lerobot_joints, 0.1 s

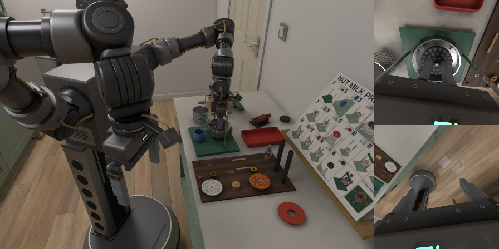R joints -17 142 34 109 -77 48 139, 422 -387 398, 0 0 -100, 0 -100 0, 110. L joints 108 43 -118 129 -70 1 15, 417 285 92, 0 0 -100, 38 -92 0, 24. Torso joints 697. Base. Camera 647 -684 768, -31 76 -56, 93 37 -2
{"right_j1.pos": -16.7, "right_j2.pos": 142.2, "right_j3.pos": 34.1, "right_j4.pos": 108.7, "right_j5.pos": -76.5, "right_j6.pos": 48.2, "right_j7.pos": 138.8, "right_grip.pos": 100, "left_j1.pos": 107.6, "left_j2.pos": 42.7, "left_j3.pos": -117.8, "left_j4.pos": 128.6, "left_j5.pos": -70.0, "left_j6.pos": 0.6, "left_j7.pos": 15.2, "left_grip.pos": 22, "t1.pos": 697.0, "forward.pos": 0.0, "left.pos": 0.0, "turn_left.pos": 0.0}

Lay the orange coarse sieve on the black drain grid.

{"right_j1.pos": -16.6, "right_j2.pos": 142.1, "right_j3.pos": 34.1, "right_j4.pos": 108.8, "right_j5.pos": -76.5, "right_j6.pos": 48.2, "right_j7.pos": 138.8, "right_grip.pos": 100, "left_j1.pos": 111.1, "left_j2.pos": 43.0, "left_j3.pos": -116.3, "left_j4.pos": 129.4, "left_j5.pos": -71.7, "left_j6.pos": 4.7, "left_j7.pos": 15.5, "left_grip.pos": 22, "t1.pos": 697.1, "forward.pos": 0.0, "left.pos": 0.0, "turn_left.pos": 0.0}
